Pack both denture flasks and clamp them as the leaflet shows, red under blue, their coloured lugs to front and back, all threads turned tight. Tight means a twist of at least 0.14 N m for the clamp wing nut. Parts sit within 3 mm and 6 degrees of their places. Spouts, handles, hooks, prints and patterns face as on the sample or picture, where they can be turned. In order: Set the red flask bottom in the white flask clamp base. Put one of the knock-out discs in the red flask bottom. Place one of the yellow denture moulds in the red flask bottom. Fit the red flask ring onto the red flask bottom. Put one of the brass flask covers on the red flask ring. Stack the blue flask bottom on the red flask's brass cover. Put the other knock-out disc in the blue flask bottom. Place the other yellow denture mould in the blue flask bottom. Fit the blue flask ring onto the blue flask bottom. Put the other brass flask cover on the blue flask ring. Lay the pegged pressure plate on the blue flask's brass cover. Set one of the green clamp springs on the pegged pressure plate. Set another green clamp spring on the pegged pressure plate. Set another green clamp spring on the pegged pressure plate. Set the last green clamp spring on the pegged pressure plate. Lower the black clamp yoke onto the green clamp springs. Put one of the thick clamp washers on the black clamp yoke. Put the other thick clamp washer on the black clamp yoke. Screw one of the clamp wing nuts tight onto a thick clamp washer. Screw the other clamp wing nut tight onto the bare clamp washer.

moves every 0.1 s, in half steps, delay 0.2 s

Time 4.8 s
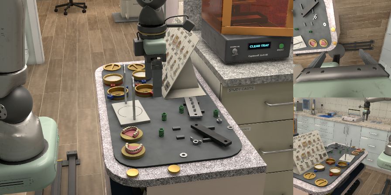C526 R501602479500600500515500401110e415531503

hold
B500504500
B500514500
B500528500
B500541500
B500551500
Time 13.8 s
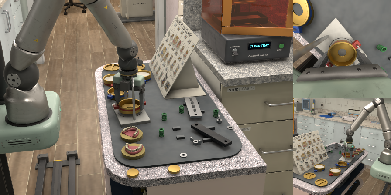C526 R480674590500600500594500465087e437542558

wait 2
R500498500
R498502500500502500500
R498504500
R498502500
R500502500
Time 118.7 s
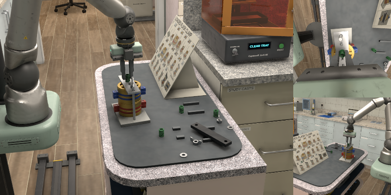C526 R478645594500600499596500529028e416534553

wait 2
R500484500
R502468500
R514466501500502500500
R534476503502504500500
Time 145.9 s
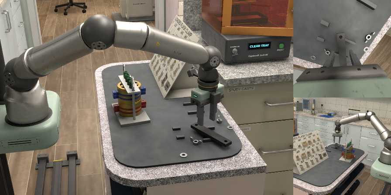C526 R547668547500600500580500561047e465579525

R498510500
R498522500
R498538500
R500546502
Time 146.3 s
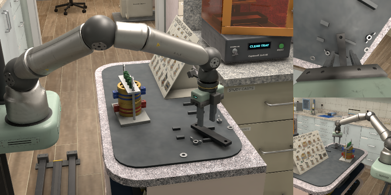C526 R547670547500600500580500561047e465580525

R500540502
R500528500
Re500510492
R500504500
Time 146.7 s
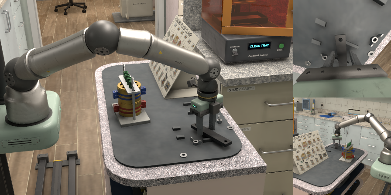C526 R547678548500600500580500561047e467584525

hold
R500500500500500500473
hold
hold
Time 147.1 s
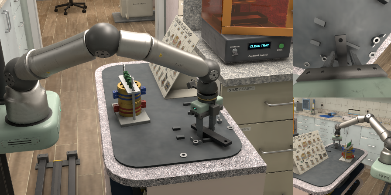C526 R547679548500600500580500561038e467584524

hold
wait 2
R500484500
R496468504500502500500
R479456515500506500500
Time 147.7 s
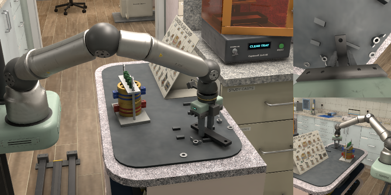C526 R547678548500600500580500561029e467584524

R461450529500508500500
R442446540500508500500
R432448547500510500500
R428450551500512500500
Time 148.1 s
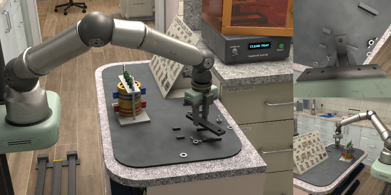C526 R539667553500600500583500556029e460573525

R428450551500512502500
R428450551500510502500
R428450551500510500500
R428450551500512500500
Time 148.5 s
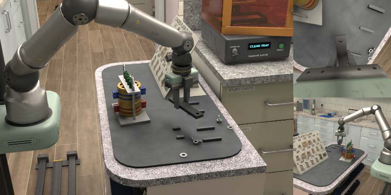C526 R523656564500600500587500549029e449558530

R430450553502510502500e443450526
R428448551502510502500e441454528
R428448551500512500500e437452536
R428450553500512500500
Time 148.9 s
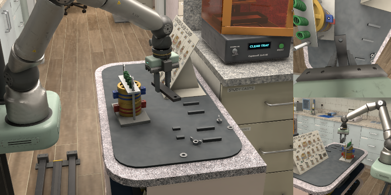C526 R506645575500600500591500541029e435546536

R430450551500510502500
R428452551500510502500
R428456551500510500500
R436470548500510500500
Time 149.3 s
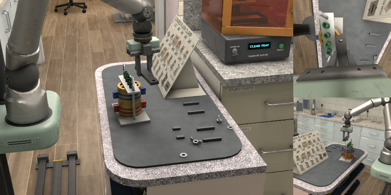C526 R490635587500600500594500533029e419536547

R446486540500508502500
R467504525
R486516511502502500500
R496514504
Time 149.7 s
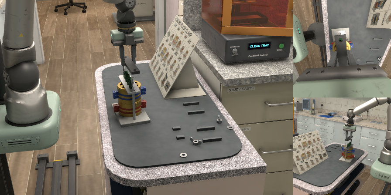C526 R478631595500600499596500528029e407531557

hold
R500500500
hold
hold
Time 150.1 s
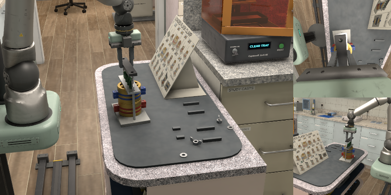C526 R478633596500600500596500527029e408532557

hold
R502500498
R502504498498502500500
R500506498
R500508500
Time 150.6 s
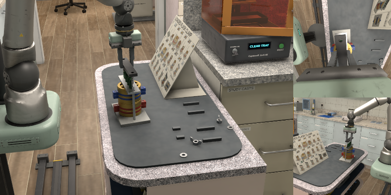C526 R478634595500600500596500526029e409532556

R500510500
R500510500
R500508500
R500510500
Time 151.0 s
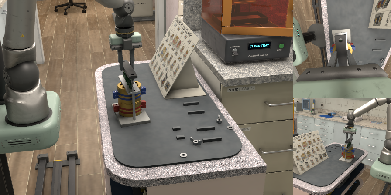C526 R478636595500600500596500526029e411532555

R500510500
R500508500
R500508500
R500510500
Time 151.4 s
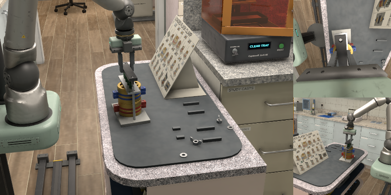C526 R478638595500600500596500526029e412533554

R500510500
R500510500
R500506498
hold
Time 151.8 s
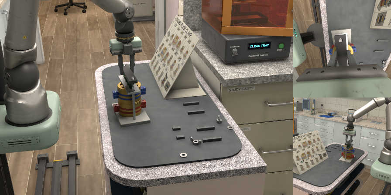C526 R478641595500600500596500526029e414533553

R500500500
hold
hold
R500500500500500500511
hold
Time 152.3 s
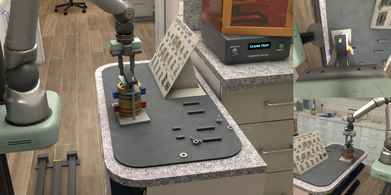C526 R478641595500600500596500526029e415533553

hold
hold
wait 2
R500484500
R500466498
